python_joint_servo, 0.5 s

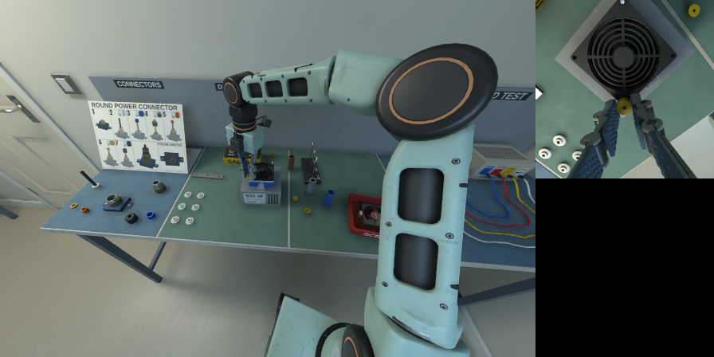R joints -11 38 57 86 -32 74 -99, 380 399 150, -1 1 -100, -17 -99 -1, 18. Torso joints 302. Camera -6 166 589, 64 27 -72, 38 -92 0
arm.servo_j([-0.199, 0.662, 0.989, 1.494, -0.553, 1.283, -1.728])
arm.gripper.move(0.018)
torso.move(0.302)

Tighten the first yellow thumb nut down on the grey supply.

arm.servo_j([-0.325, 0.577, 0.760, 1.491, -0.398, 1.235, -0.747])
arm.gripper.move(0.011)
